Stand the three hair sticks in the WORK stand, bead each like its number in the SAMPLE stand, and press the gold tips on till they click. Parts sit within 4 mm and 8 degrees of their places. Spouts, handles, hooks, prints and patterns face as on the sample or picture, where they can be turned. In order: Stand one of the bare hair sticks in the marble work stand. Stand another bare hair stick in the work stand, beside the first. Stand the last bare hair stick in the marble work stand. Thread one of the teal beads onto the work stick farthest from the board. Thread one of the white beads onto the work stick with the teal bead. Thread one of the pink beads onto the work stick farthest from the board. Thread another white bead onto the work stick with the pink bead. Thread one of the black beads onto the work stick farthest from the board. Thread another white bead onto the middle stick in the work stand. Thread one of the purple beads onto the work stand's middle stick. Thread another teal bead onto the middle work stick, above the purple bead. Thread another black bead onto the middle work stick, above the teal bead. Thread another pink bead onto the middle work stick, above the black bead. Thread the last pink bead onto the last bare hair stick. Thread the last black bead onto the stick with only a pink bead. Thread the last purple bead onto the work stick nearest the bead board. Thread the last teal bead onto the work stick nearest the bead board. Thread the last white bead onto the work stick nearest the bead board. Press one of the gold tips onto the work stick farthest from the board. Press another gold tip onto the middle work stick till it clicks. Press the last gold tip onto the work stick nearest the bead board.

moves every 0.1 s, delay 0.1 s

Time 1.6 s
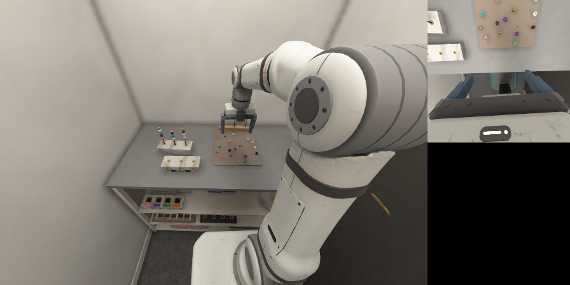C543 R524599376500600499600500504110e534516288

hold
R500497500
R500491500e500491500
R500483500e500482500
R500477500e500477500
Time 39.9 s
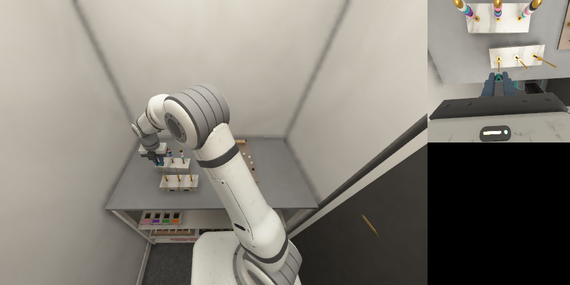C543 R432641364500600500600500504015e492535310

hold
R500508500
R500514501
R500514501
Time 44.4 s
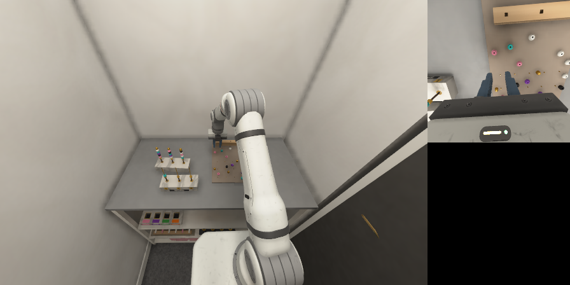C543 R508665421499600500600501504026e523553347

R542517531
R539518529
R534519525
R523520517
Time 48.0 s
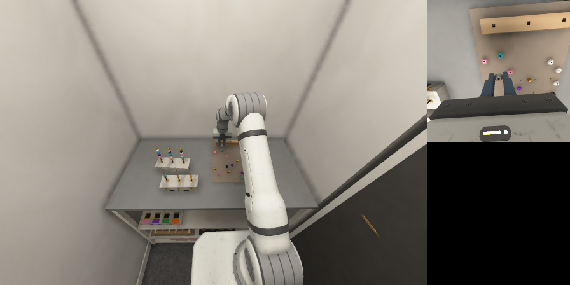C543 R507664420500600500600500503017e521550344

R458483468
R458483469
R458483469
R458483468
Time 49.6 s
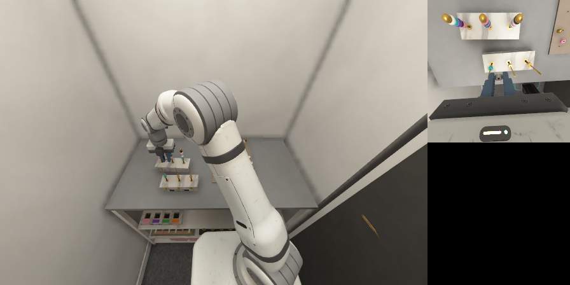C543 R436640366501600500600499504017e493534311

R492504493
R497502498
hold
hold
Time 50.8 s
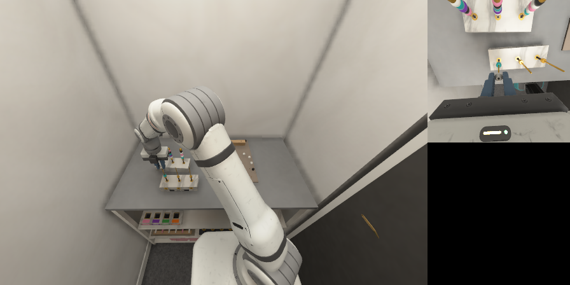C543 R433648364500600500600500504017e489537313

R500523500
R501527500
R501526500
R500521500
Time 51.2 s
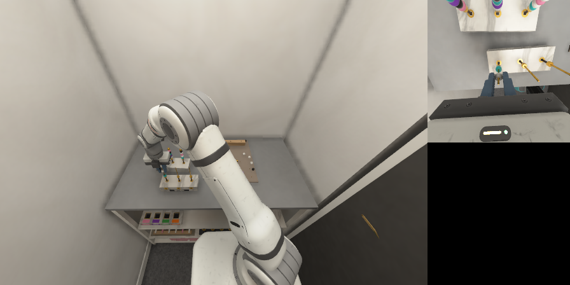C543 R433659364500600500600500504017e486542316

R500512499
R500504499
hold
hold
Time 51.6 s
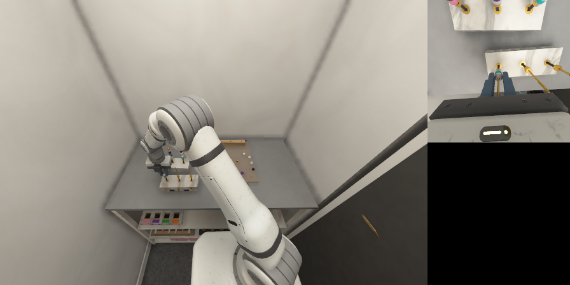C543 R433663363500600500600500504017e485543317

hold
R500500500500500500508
hold
hold
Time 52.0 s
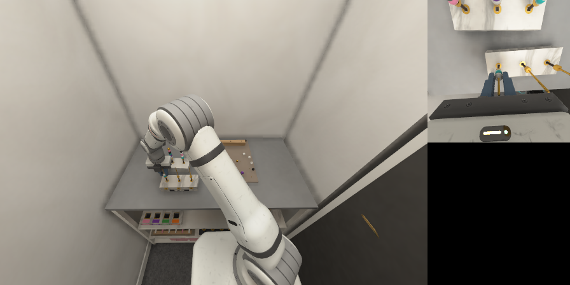C543 R433663363500600500600500504024e485543317

hold
R500497500
R500486500
R500473500
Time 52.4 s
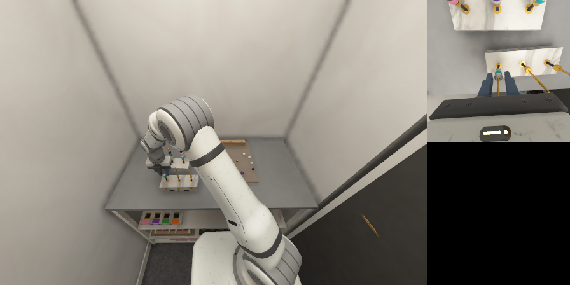C543 R433662363500600500600500504025e486542316

R501462500
R504459501500500500503
R517466504
R533477508
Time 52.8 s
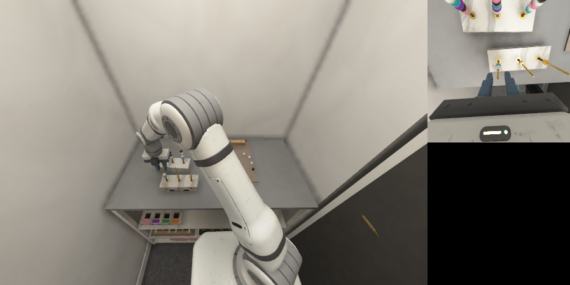C543 R434647364500600500600500504025e492535312

R546489510
R551496512
R553500512
R553501512
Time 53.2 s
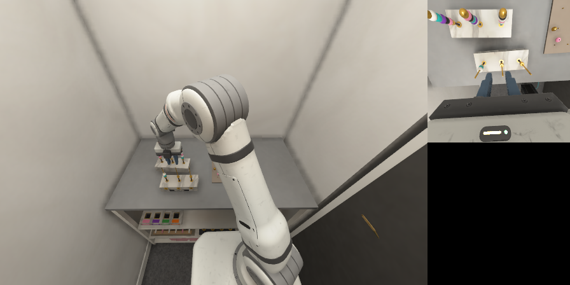C543 R453642369499600500600501504028e504529311

R553502512
R552505512
R549515511
R545525511
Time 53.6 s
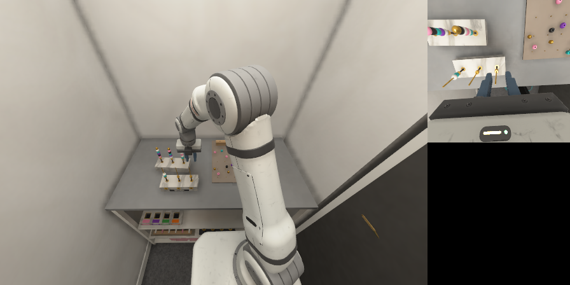C543 R475644374499600500600501504028e513527312

R541533510500500499500
R538537509
R537539508
R536538508
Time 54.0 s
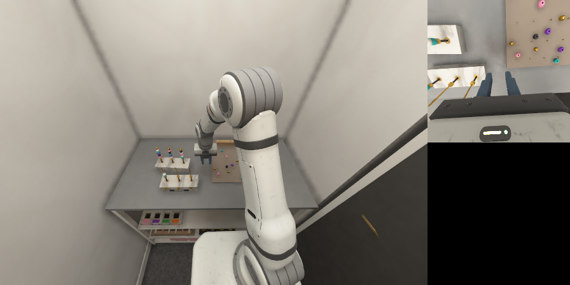C543 R493659378500600500600500504028e517532322

R531536507
R525533506
R516528503
R509522502
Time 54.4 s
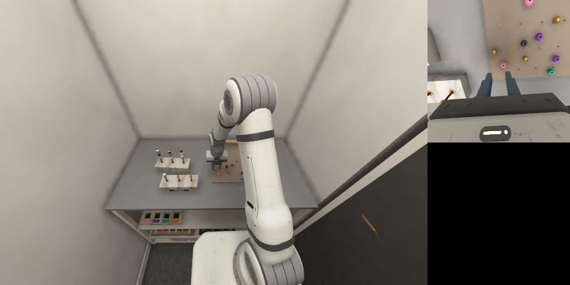C543 R505674381500600500600500504028e519539332

R504512501
hold
hold
hold
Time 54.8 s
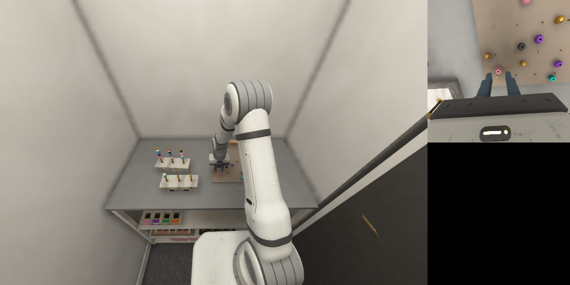C543 R507678381500600500600500504028e519540334

R499508499
R499515499
R499519499
R499517500
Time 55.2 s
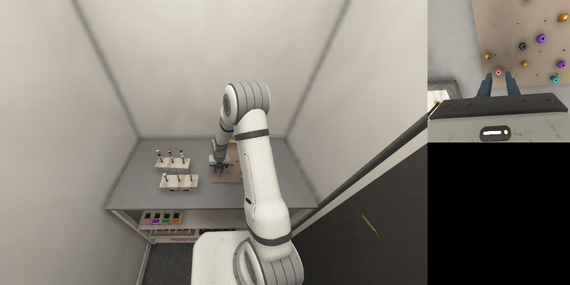C543 R506682381500600500600500504028e518543337

R500513500
R500509500
R500505500
hold
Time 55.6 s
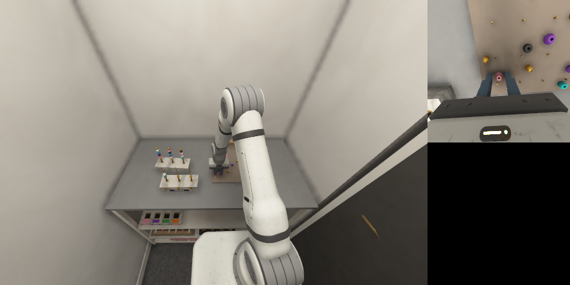C543 R506688381500600500600500504028e518546340

hold
R500499499500500500488
hold
R500500500
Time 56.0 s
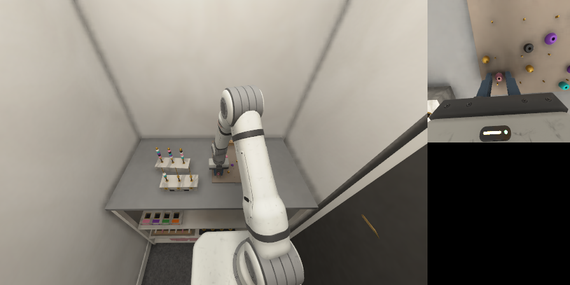C543 R506688381500600500600500504021e518546340

hold
R500500500500500500497
hold
hold
R500488500500500500492
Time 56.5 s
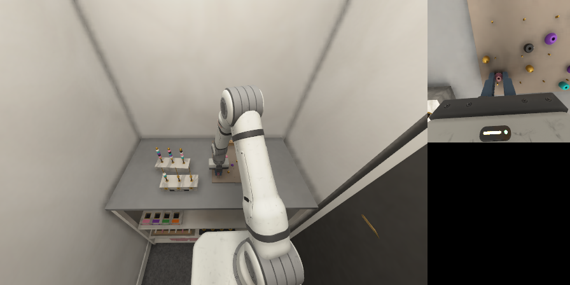C543 R506688381500600500600500504016e518546340

R499475500500500500492
R496467498
R490465497
R479462496
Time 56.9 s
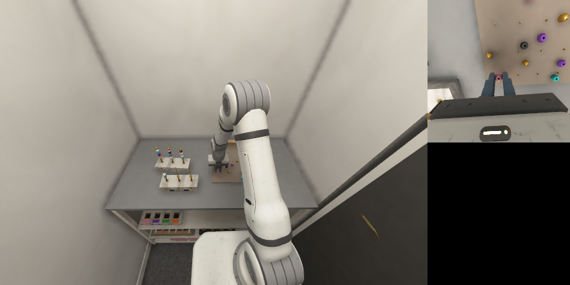C543 R504675381500600500600500504015e518539332

R469459493
R465457491
R464457492
R464458492
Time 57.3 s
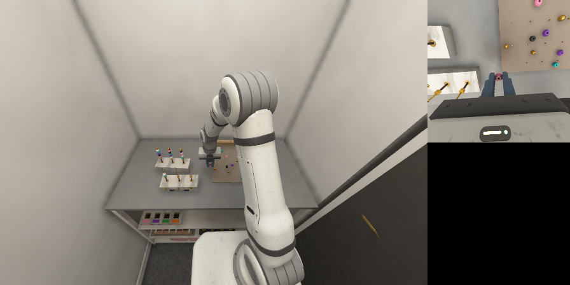C543 R490657377500600500600500504015e515531319

R462460492
R458467490
R453475489
R449484489
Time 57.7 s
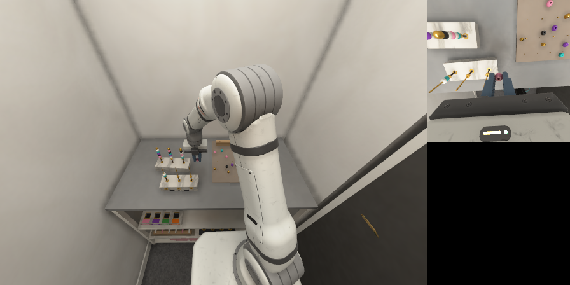C543 R472643373500600500600500504015e511527311

R446491488
R445495488
R446496487
R447496488
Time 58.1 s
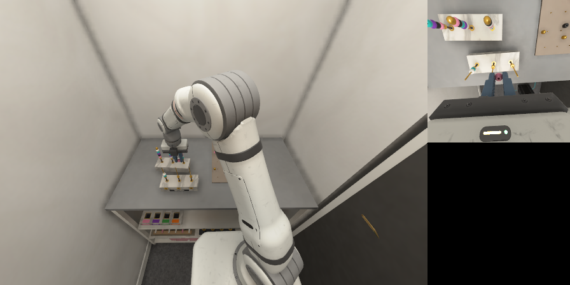C543 R450640368501600500600499504015e501530310

R451498489
R463502492
R477506495
R490505497
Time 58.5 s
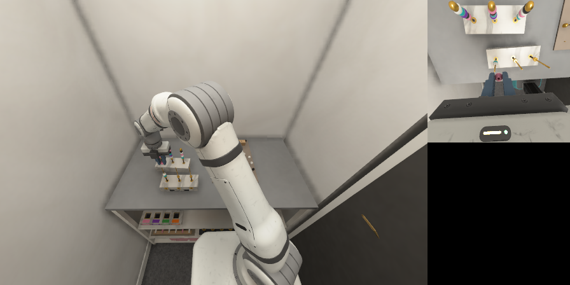C543 R434641364501600500600499504015e493535310

hold
hold
hold
hold
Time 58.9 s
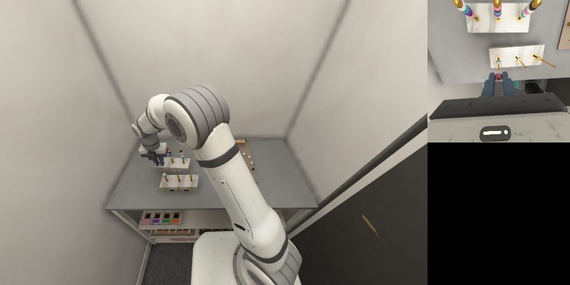C543 R433641364500600500600500504015e492535310

hold
R500507500
R500514500
R500514500
R500510500
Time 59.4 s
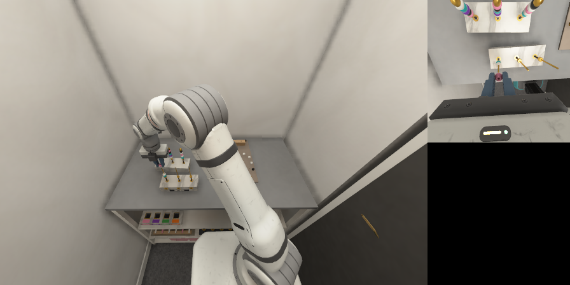C543 R433645364500600500600500504015e491536312

R500507500
R500509500
R500516500
R500523500
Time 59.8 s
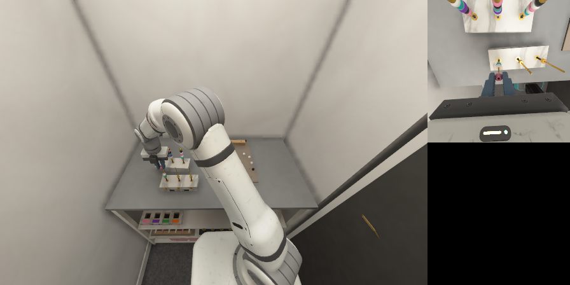C543 R433649364500600500600500504015e489538313

R500525500
R500523500
R501514499
hold
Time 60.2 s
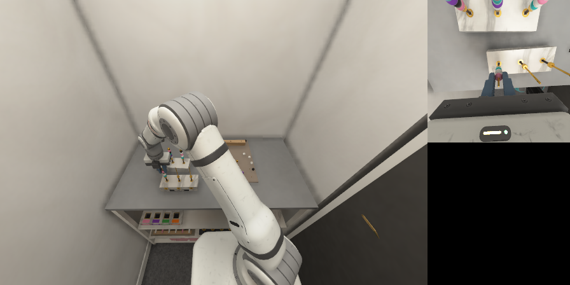C543 R433659364500600500600500504015e486542316

hold
hold
R499500501500500500510
hold
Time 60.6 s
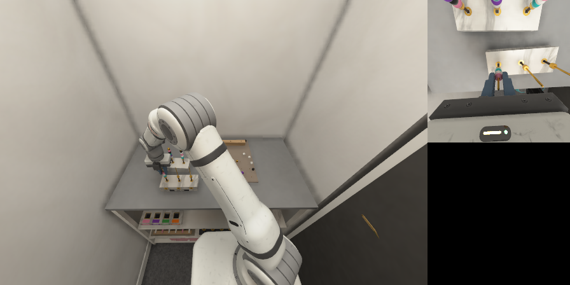C543 R433659364500600500600500504015e486542316

R500500500
hold
R501497499
R500485500
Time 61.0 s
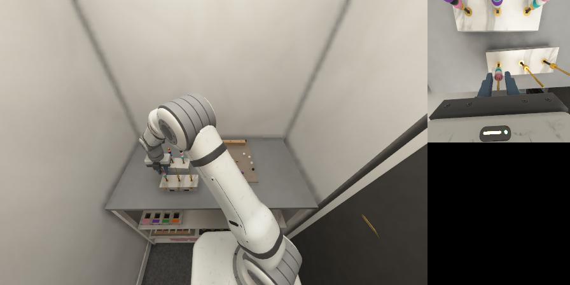C543 R433659364500600500600500504025e486541316

R501471501
R506462503
R513462506
R529474514
